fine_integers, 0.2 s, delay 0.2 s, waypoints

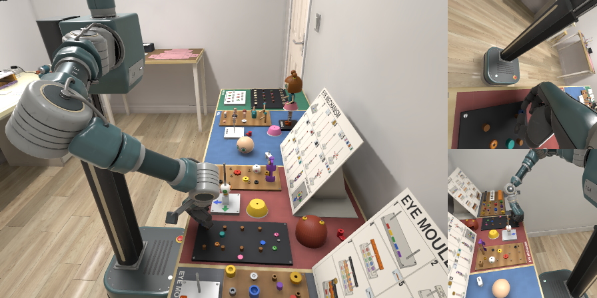R 353 -311 19, 31 6 -95, -72 66 -19, 2, tips 18 34 106, 18 58 109, 7 44 68, -10 41 60, -21 41 54. Base. Camera 473 -872 615, -8 85 -52, 100 8 -4
35264,-31082,1881,-11739,25682,-1047,197,1772,3385,10605,1823,5784,10860,667,4379,6792,-982,4088,6049,-2139,4055,5450,0,0,0

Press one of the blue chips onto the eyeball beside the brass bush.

35786,-28399,3299,-9590,23464,-1767,0,1765,3649,10443,1850,5487,10723,662,4381,6851,-1005,3994,6075,-2101,4056,5433,2,6,10
